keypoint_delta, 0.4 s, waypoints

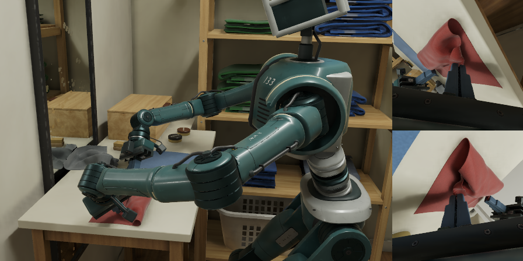R -182 513 1121, -7 70 -71, 72 -46 -52, 1. L -190 511 945, 8 69 72, -81 47 -36, 2. Base. Camera 542, 1 30 95, 100 -2 0

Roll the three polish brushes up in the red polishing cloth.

R510498494497509512503506506 L509500502503503495496508492
